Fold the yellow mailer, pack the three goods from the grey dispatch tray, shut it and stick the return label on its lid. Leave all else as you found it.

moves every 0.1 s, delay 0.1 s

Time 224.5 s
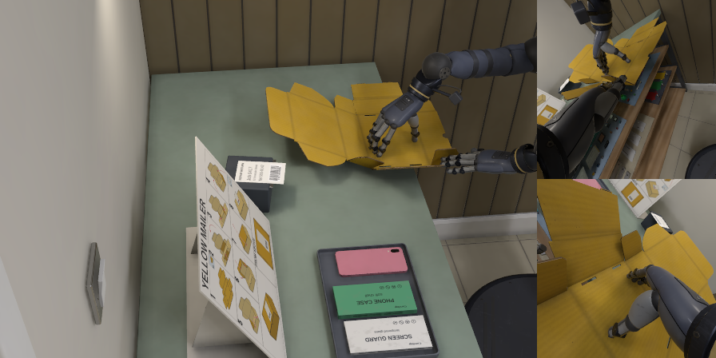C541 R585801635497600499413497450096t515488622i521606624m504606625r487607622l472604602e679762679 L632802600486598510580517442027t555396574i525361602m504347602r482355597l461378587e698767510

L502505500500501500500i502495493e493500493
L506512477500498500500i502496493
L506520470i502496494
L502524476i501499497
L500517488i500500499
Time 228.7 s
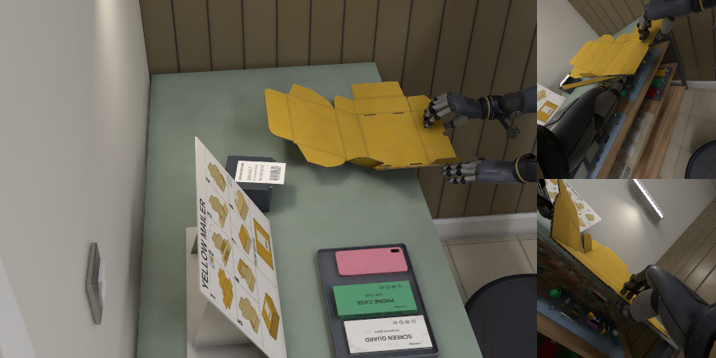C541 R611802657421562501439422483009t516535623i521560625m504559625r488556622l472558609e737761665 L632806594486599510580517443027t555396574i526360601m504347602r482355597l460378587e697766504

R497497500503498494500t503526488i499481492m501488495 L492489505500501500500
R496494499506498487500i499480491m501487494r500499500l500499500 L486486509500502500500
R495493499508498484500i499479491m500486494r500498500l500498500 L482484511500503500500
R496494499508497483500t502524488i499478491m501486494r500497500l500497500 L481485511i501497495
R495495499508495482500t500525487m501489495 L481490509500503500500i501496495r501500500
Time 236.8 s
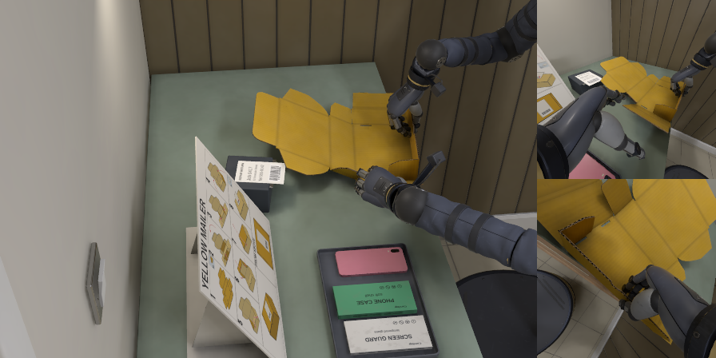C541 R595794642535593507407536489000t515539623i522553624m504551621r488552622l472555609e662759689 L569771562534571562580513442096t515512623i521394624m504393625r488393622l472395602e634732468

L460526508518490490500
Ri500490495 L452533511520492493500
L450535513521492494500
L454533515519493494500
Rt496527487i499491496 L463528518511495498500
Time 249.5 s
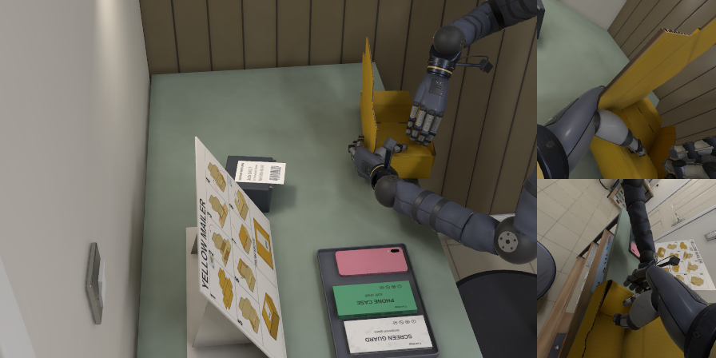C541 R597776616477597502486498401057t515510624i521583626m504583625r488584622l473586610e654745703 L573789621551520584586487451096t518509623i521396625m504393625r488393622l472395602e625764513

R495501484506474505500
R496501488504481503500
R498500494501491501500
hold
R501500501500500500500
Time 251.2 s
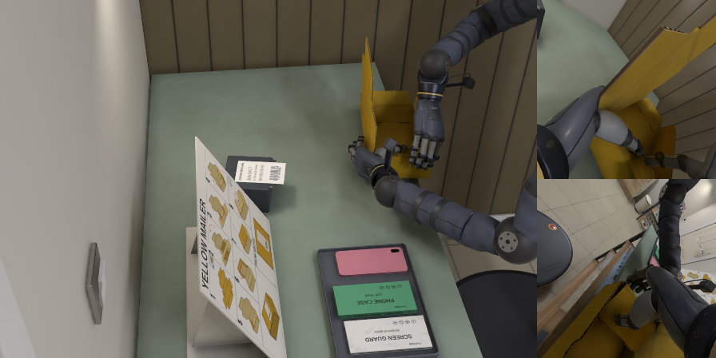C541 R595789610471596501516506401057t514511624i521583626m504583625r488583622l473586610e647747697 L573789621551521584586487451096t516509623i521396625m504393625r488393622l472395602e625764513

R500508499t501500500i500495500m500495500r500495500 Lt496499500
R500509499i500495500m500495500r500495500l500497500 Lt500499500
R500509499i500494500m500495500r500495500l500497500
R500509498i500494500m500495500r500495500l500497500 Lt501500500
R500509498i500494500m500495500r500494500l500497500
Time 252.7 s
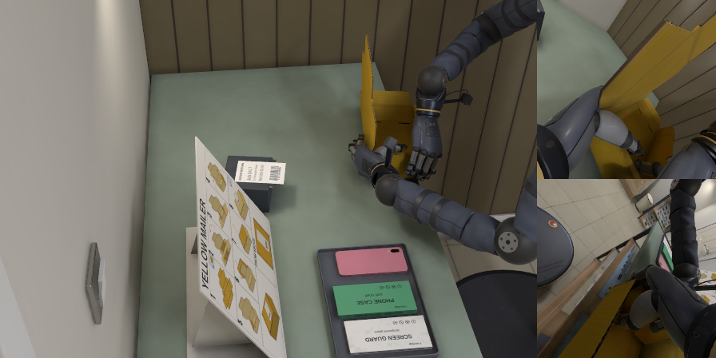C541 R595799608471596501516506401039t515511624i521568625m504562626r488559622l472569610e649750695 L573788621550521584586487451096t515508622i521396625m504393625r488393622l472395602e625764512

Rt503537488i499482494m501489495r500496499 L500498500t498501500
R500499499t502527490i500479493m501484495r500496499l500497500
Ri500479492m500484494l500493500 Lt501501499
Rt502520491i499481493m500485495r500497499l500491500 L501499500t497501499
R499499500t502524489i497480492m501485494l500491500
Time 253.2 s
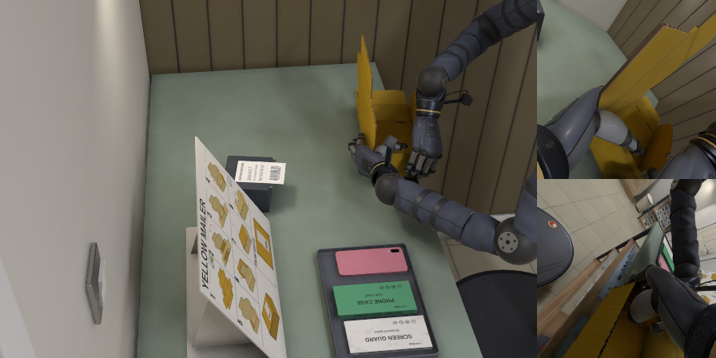C541 R595800608471596501516506401003t516537621i522556623m504554623r488557620l472560610e648750694 L573787621550521584586487451096t515509622i521396625m504393625r488393622l472395602e625764512

Rt502525489m503485494 L500499500t496500500
Rt503527488i498479491m504484493r501499500l500495499 Lt498500500
R500499500 Lt500501500
hold
Lt502501499
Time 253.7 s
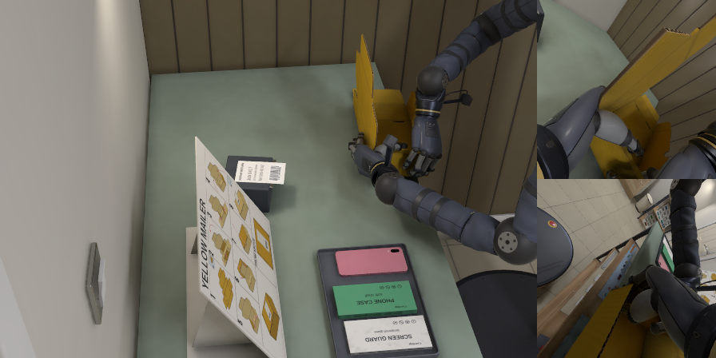C541 R595799608471596501516506401003t516534622i522553624m503551625r488554620l472550609e648750694 L573787621550521584586487451096t514509622i521395625m504393625r488393622l472395602e625764512

R500500500 L501502500t497501499
L501505500t497501499
Rt501529487 L501507500
R500500500 L501508500t501500500
L501509500i501498499
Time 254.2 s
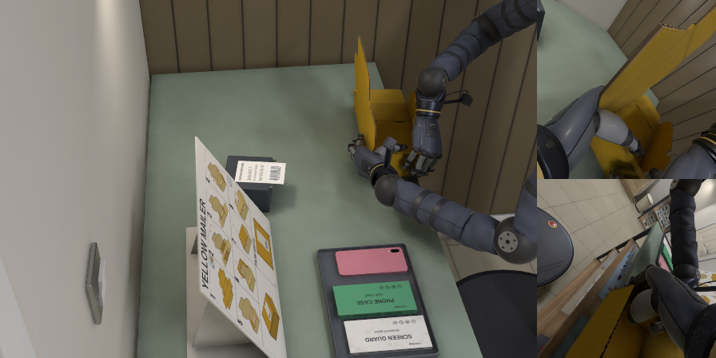C541 R595800608471596501516506401003t516534622i521553624m504551625r488554620l472549609e648750694 L573789621550520584586487451096t517510622i521395625m504393625r488393622l472395602e625764513

L502510500
R499501500 L502509500t493499500
Lt491499500
Li500497499
Li500496499
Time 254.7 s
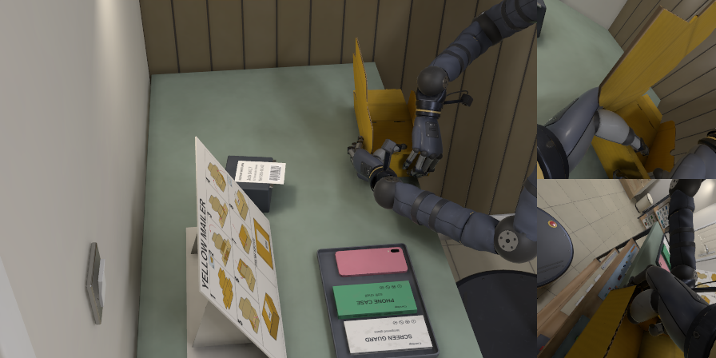C541 R595800608471596501516506401003t516534622i521553624m504551625r488554620l472549609e648750694 L573790621550521584586487451096t524510622i522396625m504393625r488393622l472395602e625764514

Rt500528488i498482491
R499500501t500514495i499491496m501493496 Li500499500
Rt500499500i499500500m500501500
R500500502t500498500i499502500m500502500r500502500l500502500
R500499503t500497500i500503500m500503500r500503500l500504500 Li499501500
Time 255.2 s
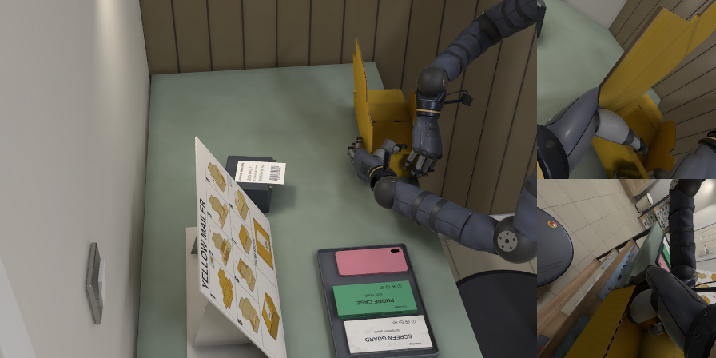C541 R595800608471596501516506401006t516532623i521554625m504552626r488554620l472549609e648750694 L573790621551521584586486451096t524510623i522394624m504393625r488393622l472395602e625764514

Rt500497500i500503500m500503500r500505500l499505500
R499499502t500492501i500509500m500510500r500510501l499512501
R500491502t499492501i500513500m500516499r499511502l500518500 L503504499i500497499
R500478501t499496501i500511500r499509502l501515500 L503503499
R499470500i500505501m500507500r499505501 L502501500i500496499
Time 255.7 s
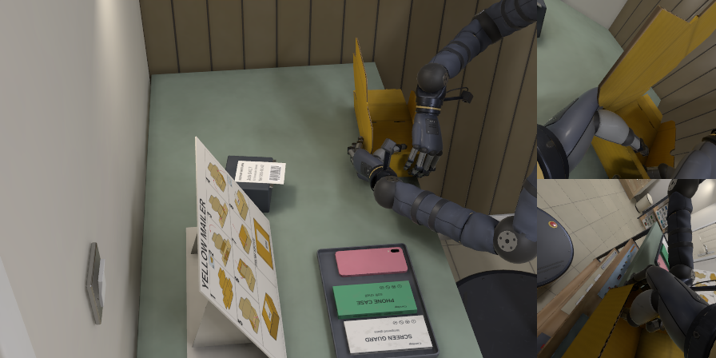C541 R595795609471596501516506401029t515524624i521568625m504568625r488567621l472568609e648749696 L573790621550521584586486451096t523510623i521395625m504393625r488393622l472395602e625764513

R499468500l501504500 L502500500i500498499
R500471497501501499500 L502499500
R499477493502504497500r500501500 L502498500i500501500
R497484489504507494500 L501498500
R496491485506509492500 L500498499t497500499
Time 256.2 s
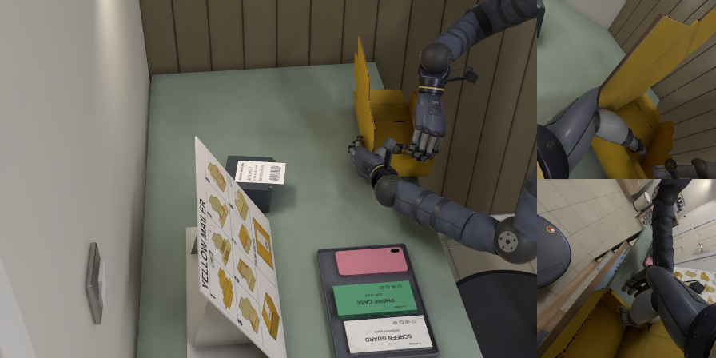C541 R594782607475597505511508401030t515524624i521569626m504570626r487570622l473572609e641746694 L573789621551521584586486451096t519509623i521394624m504393625r488393622l472395602e625764513

R497496487505508493500 L500498499t494500499
R499499493
Lt495499500
Lt500499500
Lt497498500
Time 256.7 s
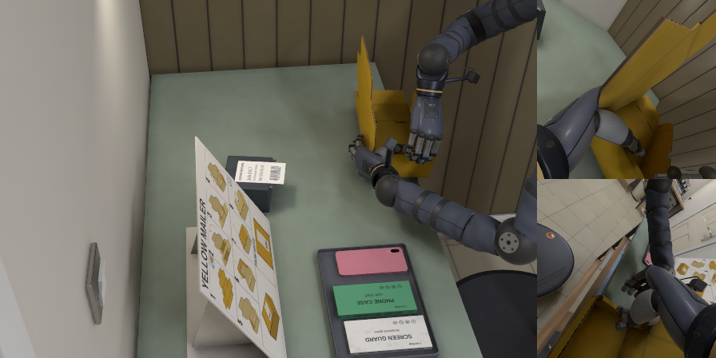C541 R594781604482598511505512401030t515525624i521569626m504570626r487570622l473572609e636747689 L573788621550521584586487451096t516509622i521395624m504393625r488393622l472395602e625764513

hold
Lt495499500
R500501500 Lt498500500
Lt496500500
hold
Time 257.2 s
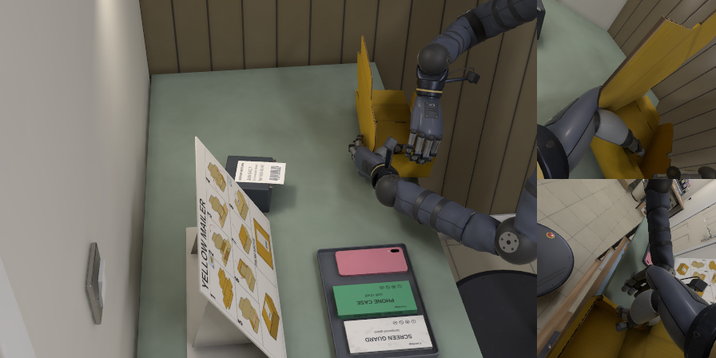C541 R594781603482598511505512401030t515525624i521569626m504570626r487570622l473572609e636747689 L573788621550520584586487451096t517509622i521395624m504393625r488393622l472395602e625764513

Lt498499500
Lt501499500
R500501500 Lt496498500
R500505500500498500500 L500502500t497499500
R501509500500496500500 L500504501
R501510500 L500506500
R500509500 L501506500t497499500
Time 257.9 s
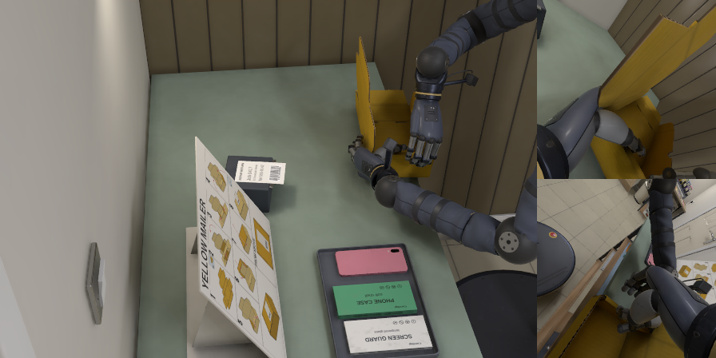C541 R594783603481598510508512401030t515525624i521569626m504570626r487570622l473572609e637747689 L573789621550520584586487451096t518509622i521395624m504393625r488393622l472395602e625764513

R500509500t500500501 L501507500
R500511500t501500501 L502507500t494499500
R500511501500499499500t502501501 L501507500t497500500
Lt493499500
Rt502506500 Lt492499500
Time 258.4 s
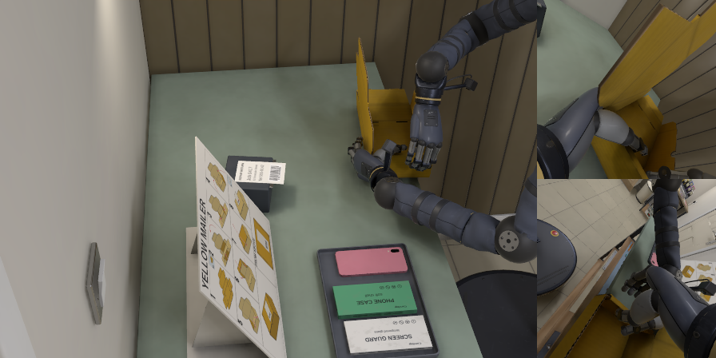C541 R594787604481598511509513401034t514520625i521569626m504570626r487570622l473572609e637748689 L573791621551521584586487451096t523510623i521395624m504393625r488393622l472395602e625764514

Rt501507500 L502504500t490498500
R500497498t501507499
R500488498t501508499
R500480498
R500484499t501506499
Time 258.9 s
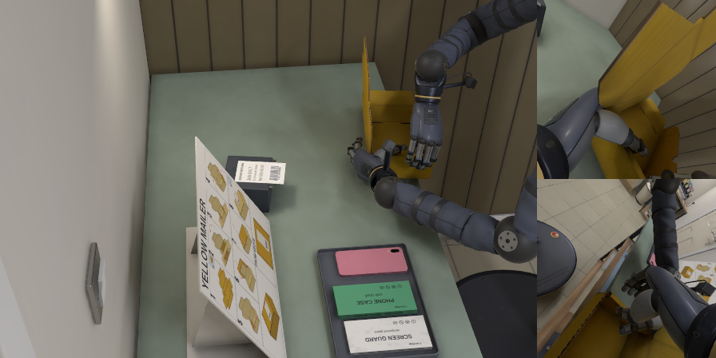C541 R594783603481598510509512401028t516527625i521569626m504570626r487570622l473572609e636747689 L573791621550521584586486451096t521510622i521395624m504393625r488393622l472395602e625764514

Rt499499500 Lt492497500
Rt499497500
Lt492498500
R499502499500501500500t500494500i500504500m500503500r500503500l500503500 L501502498
R499508496500505500500t500487500i500512500m500511500r500512500l500511500 L501495495
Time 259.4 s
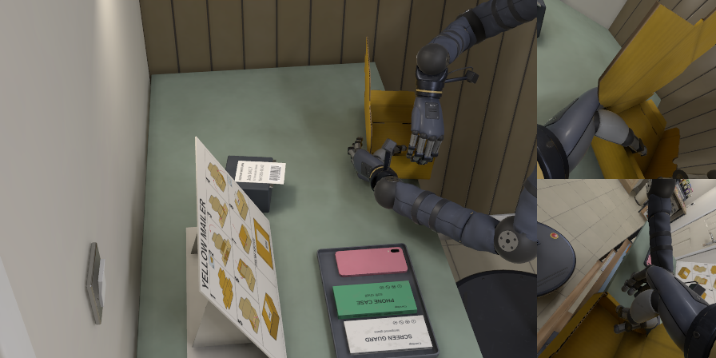C541 R594781603481598510508512401030t515524624i521570626m504570626r487570622l473572609e636747689 L573791621550521584586486452096t520509623i521395624m504393625r488393622l472395602e625764514

R500513494500508500500t500485500i500515500m500514500r500513500l500515500 L500486492t495499500
R500509495500506500500r500511500 L499480490t495499500
Rl500505500 L497479486502500501500t498501500e497492485
L490487471504501503500t502504500e503495485
R500501500 L482496455507501504500e508498488
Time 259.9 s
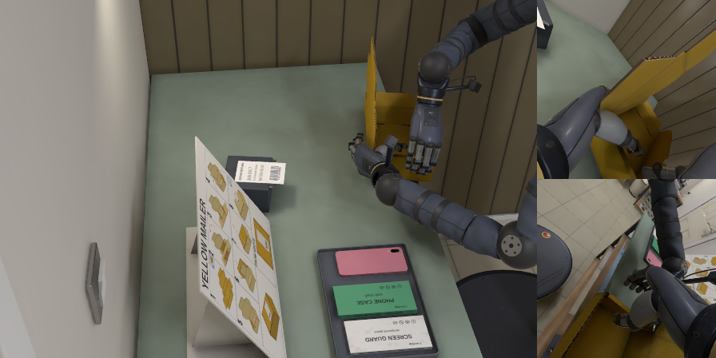C541 R594785601482598512501512401059t515510624i521584626m504584626r487584622l472587609e637749687 L572783615550520584587488451096t514508623i521395624m504393625r488393622l472395602e625762508

L479500447508502504500t502503500
R500497501 L482500450505502505500t498501500
R500484509499500499500 L495502463493502508500
R498473520499501498500 L508504477481502511500
R496477538497502495500 L514504484475502513500t500501500
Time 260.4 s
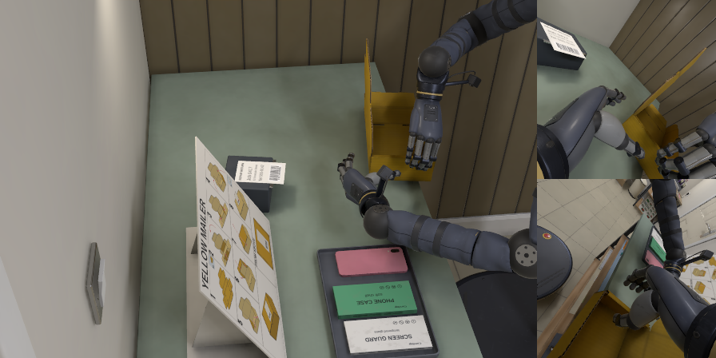C541 R594779605484598511500511401060t515509624i521584626m504584626r487584622l472587609e637746691 L566784591550532581585498448096t514512623i521395624m504393625r488393622l472395602e627757496

R494487554495503493500 L515504485475502513500
R492494564494504491500 L515505485475501513500t501500500
R492496566494504491500 L515505486474502513500
R494498567495504493500 L516502489475503513500
R498501566497504495500 L518500493476503514500
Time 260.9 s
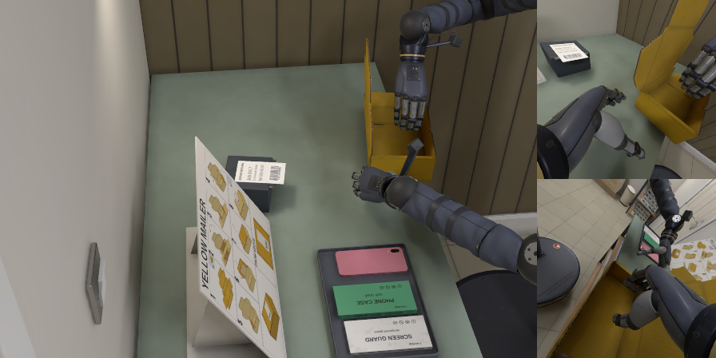C541 R591775634497600502495502400060t515509624i521584626m504584626r487584622l472587609e648738706 L572788583540571557585494447096t515512623i521395624m504393625r488393622l472395602e624744482

R502506566499504497500 L522494503479506517500
R505509566500503499500 L525487513482511519500
R507510566500503500500 L527483520483513520500
R507510565500503500500 L527483522484513520500
R507510565501504500500 L525484525484513520500
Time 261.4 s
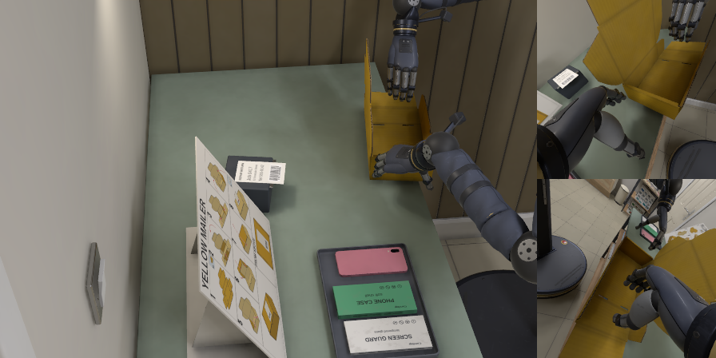C541 R593778669500600499489499401060t515509624i521584626m504584626r487584622l472587609e665728719 L584783586518596523577501436096t515512623i521395624m504393625r488393622l472395602e622744482

R506508559501503500500 L520485529485515518500
R504505536 L511487538491521511500
L502490546495526504500
R499501500 L496493550497528501500
L494495551498529500500
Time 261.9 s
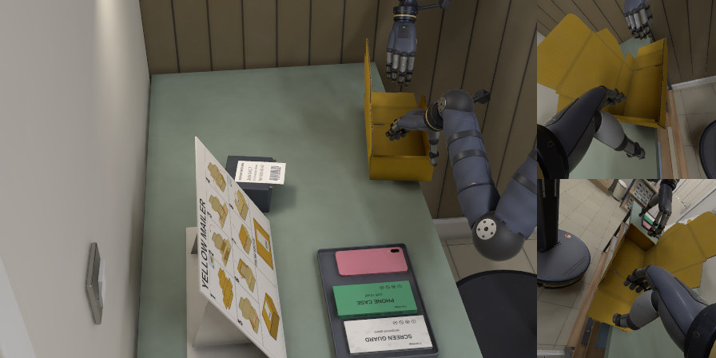C541 R596781688499600500486500401060t515509624i521584626m504584626r487584622l472587609e672723722 L591777605500600503547503412096t515512623i521395624m504393625r488393622l472395602e610750502

L494502548499528500500
L494511543499525500500
L494529530500520500500
L493539518502514500500
L495529507
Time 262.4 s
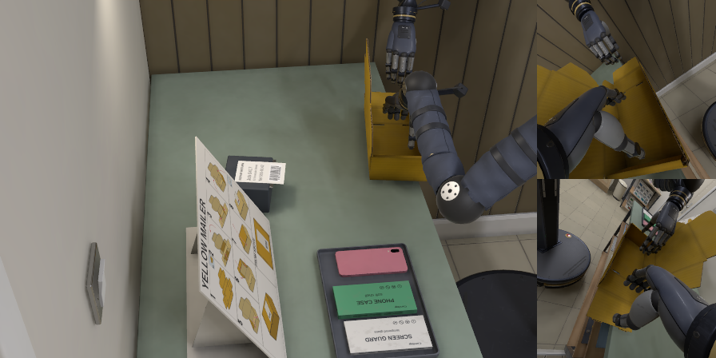C541 R595781688500600500486500401060t515509624i521584626m504584626r487584622l472587609e672723722 L588784626500600499505499400096t515512623i521395624m504393625r488393622l472395602e597747524

hold
L501502499501500499500
hold
L500500500500500500500
L499500500
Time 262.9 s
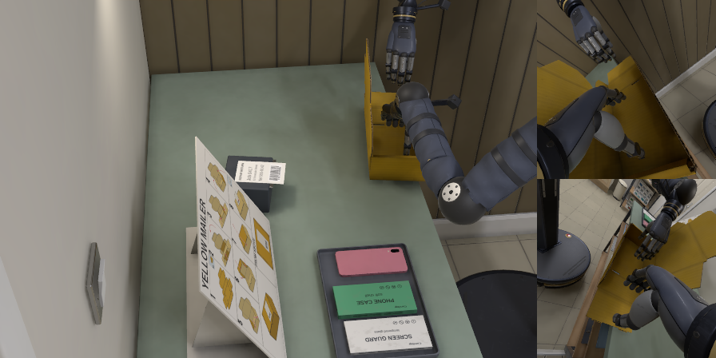C541 R595781688500600500486500401060t515509624i521584626m504584626r487584622l472587609e672723722 L587789627500600501501501400096t515512623i521395624m504393625r488393622l472395602e598749525

hold
Rt508504501i500506499m500502500
Rt536523497i501519497m500512501r500507500l500501499
Rt553547483i504544484m500533499r499526498l497508497
Rt546567465i505546479m501552488r497546487l493519491
Rt511572454i504533480m501554477r496548479l489531481
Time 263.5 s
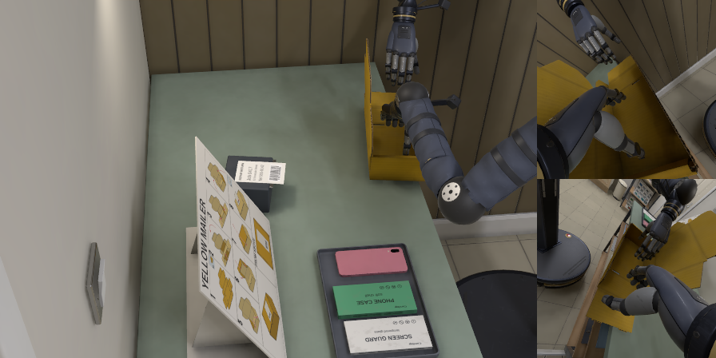C541 R595781688500600500486500401057t560539618i523616618m504606627r487601622l471591608e672723722 L587789628500600501501501400096t515512623i521395624m504393625r488393622l472395602e598749525

Rt487554463i502515488m501536478r497533480l491528479
Rt485527481i501506494m500514489r498515488
Rt491509494i501506493m500505495r499506494
Rt495503500
hold
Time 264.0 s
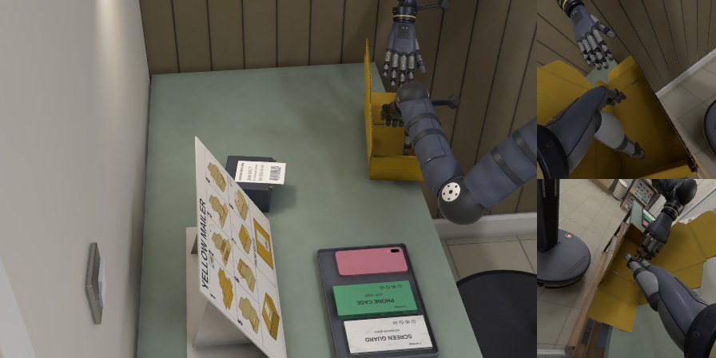C541 R595781688500600500486500401029t559602574i527642599m504652604r483644599l461623586e672723722 L587789628500600501501501400096t515512623i521395624m504393625r488393622l472395602e598749525

Ri500501499
hold
Rt501500500
Rt501500500
hold
Rt498501500
hold
Rt499500500
hold
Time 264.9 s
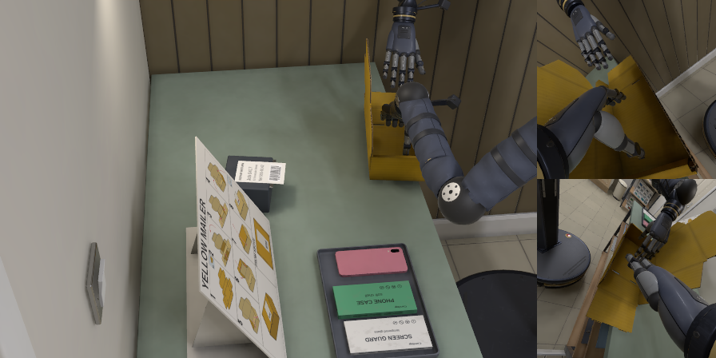C541 R595781688500600500486500401029t556604574i527643597m504653602r483645598l460623585e672723722 L587789628500600501501501400096t515512623i521395624m504393625r488393622l472395602e598749525

hold
hold
hold
hold
L496516495
L492531491
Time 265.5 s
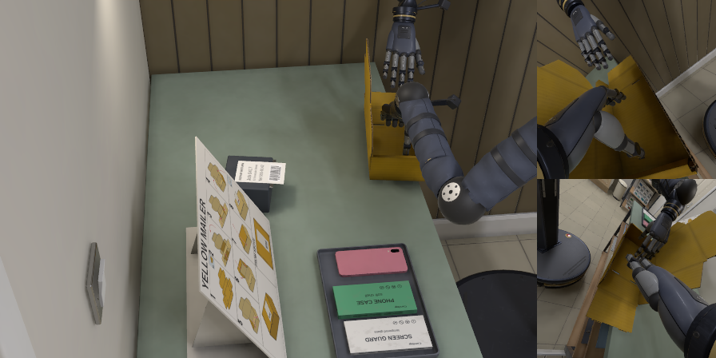C541 R595781688500600500486500401029t556604574i527643597m504653602r483645598l460623585e672723722 L587789628500600501501501400096t515512623i521395624m504393625r488393622l472395602e598749525

L492532491
R500500499 L494521492
R498502495500501500500 L496511485
R495505490 L498503476
R493506486 L498501470m499502501
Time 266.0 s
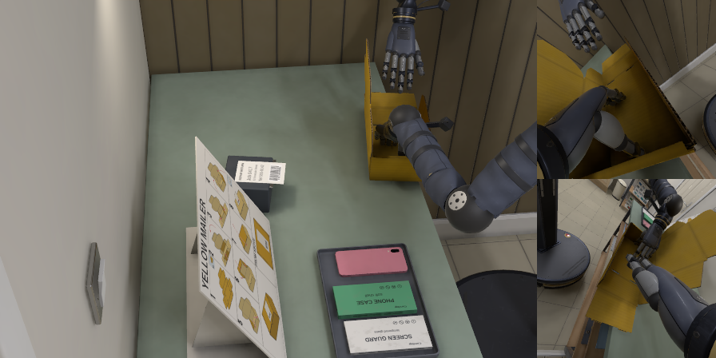C541 R595782687500600500485500401029t556604574i527643597m504653602r483645598l460623585e672723722 L583801621500600502501502400096t515511623i521395624m505392625r488393622l472395602e601751521

R493505486 L498501469
R493505487 L498501470t500502499
R493506487 L499501471t500503499m500502500
R494506487 L499502471
R494505487 L499502470t500504499
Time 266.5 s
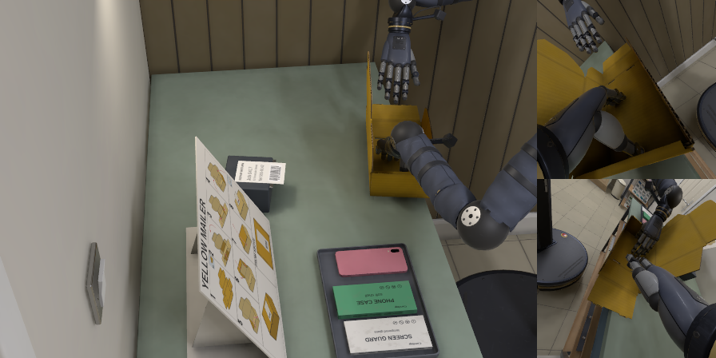C541 R591785680500600500485500401029t556604574i527643597m504653602r483645598l460623585e668727720 L582801606500600502501502400096t515511623i521395624m504393625r488393622l472395602e604748507

R494505487 L499501470
R493506487 L498501470
R493506487 L498501470m500501501
R494506487 L498501470499501500500t500502499
R494505487500501500500 L499501471t500501499
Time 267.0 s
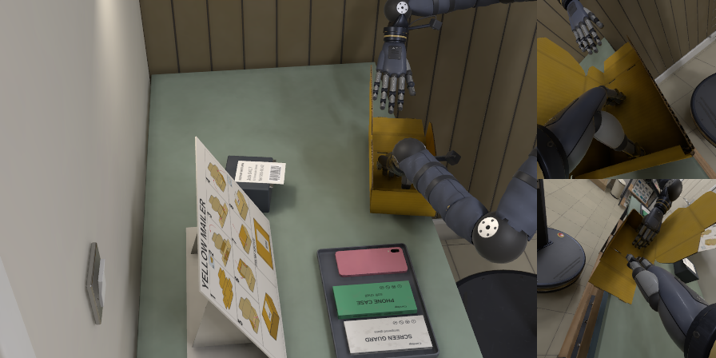C541 R588788673500600500485500401029t556604574i527643597m504653602r483645598l460623585e664731717 L581801591500600502501502400096t515512623i521395624m504393625r488393622l472395602e608743494

R494505487 L499502471
R493505487 L498502470t501501499
R491508488500499500500 L499501472t501501499
R477519493500495500500 L500501483t501500500
R466528499500492500500 Lt500499500
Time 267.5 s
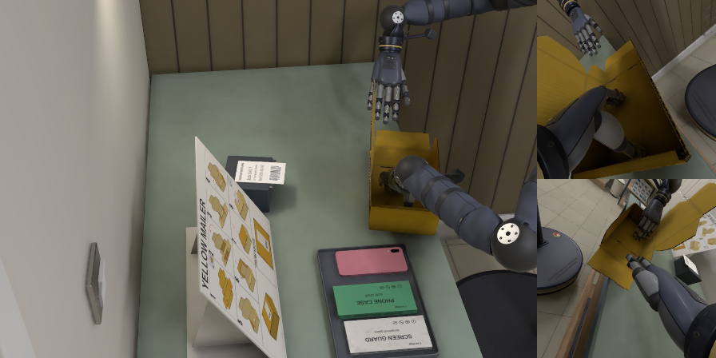C541 R583792667500600500486500401029t556604574i527643597m504653602r483645598l460623585e659735713 L581801577499600502500502400096t516510622i521395624m504393625r488393622l472395602e612736483

R474520500500494500500 Lt500498501m500502500
R490507500500497500500
L501501500t499502500
R501499500 Lt499503500
hold
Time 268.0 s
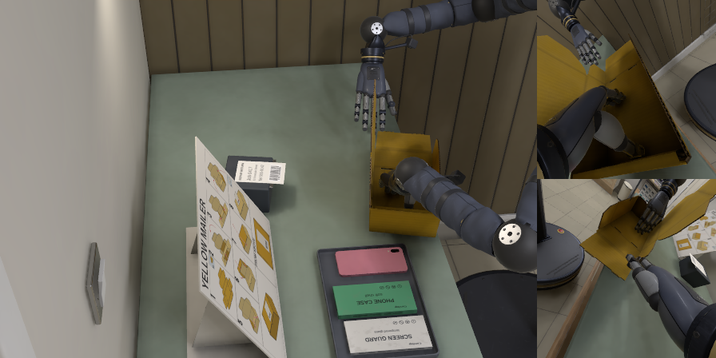C541 R575799667500600500493500400029t556604574i527643597m504653602r483645598l460623585e648739706 L581801576499600502500502400096t515510623i521395624m504393625r488393622l472395602e613736482

Lm500502501
hold
Lt500501500
R493500496500502500500 L500503500
R480500490500506500500 L499505500
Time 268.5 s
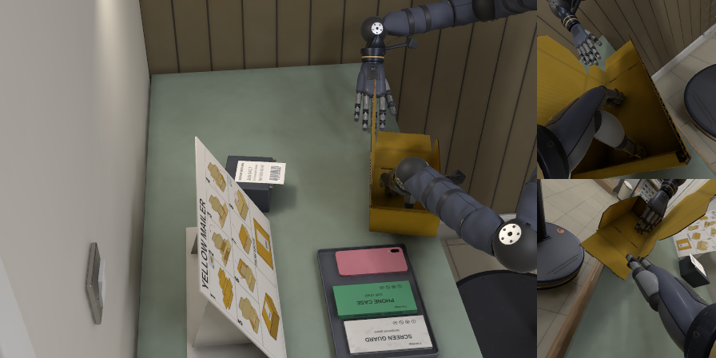C541 R575799667500600500493500400029t556604574i527643597m504653602r483645598l460623585e649739706 L581801576499600502500502400096t515512623i521395624m504394625r488393622l472395602e613736482

R476500480500507500500 L499506499
R484500470 L499506499499500499500m500500501
R497500471
R511500482e507501504
R519501492 Lt499500500
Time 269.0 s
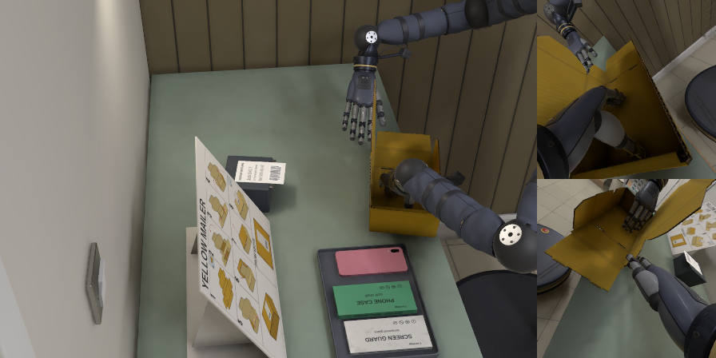C541 R569799654500600500486500401029t556604574i527643597m504653602r483645598l460623585e644741701 L581801576500600503500503400096t516512623i521395624m505395625r488393622l472395602e613736482

R521500495 Lm499500501
R520501493500500500500 Lm499499501
R518500490
R516500487i502500500
R515501487i503500500 Lm499498500
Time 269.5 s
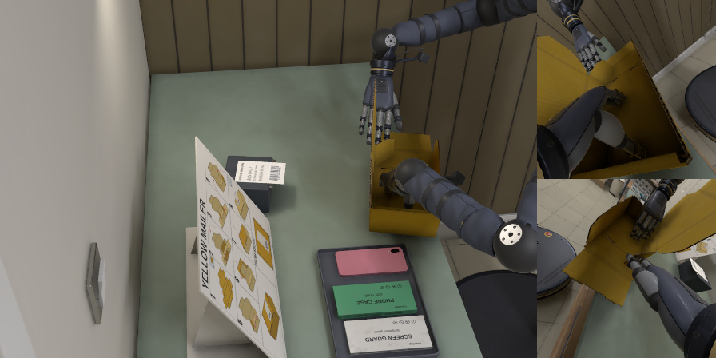C541 R579798650500600500485500401029t556604574i525643597m504653602r483645598l460623585e650742705 L581801577500600503500503400096t515513623i521395624m504395626r488393622l472395602e613736482

R514501483
R510500475
R503500469m501501498 Lm499498500
R495500468i499500500m501501498 Lt499499500m499497500
R499500487499502500500
